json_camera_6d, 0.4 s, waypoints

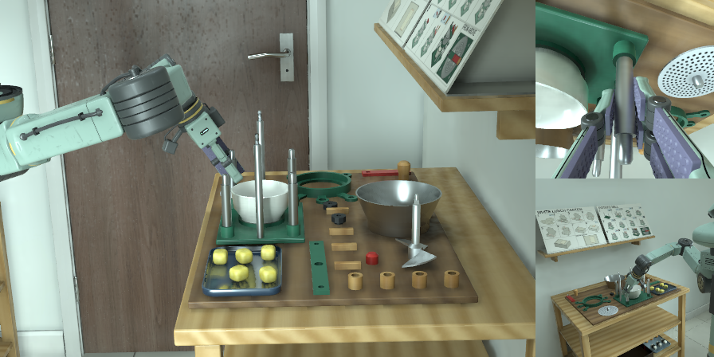R -71 -13 1752, 54 75 39, -29 -27 92, 17. Base. Camera 589, -3 -96 -29
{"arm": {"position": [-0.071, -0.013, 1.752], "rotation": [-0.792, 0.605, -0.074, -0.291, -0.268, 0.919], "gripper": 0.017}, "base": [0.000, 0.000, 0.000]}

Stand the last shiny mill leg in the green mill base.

{"arm": {"position": [-0.071, -0.011, 1.753], "rotation": [-0.793, 0.604, -0.075, -0.291, -0.268, 0.919], "gripper": 0.030}, "base": [0.000, 0.000, 0.000]}
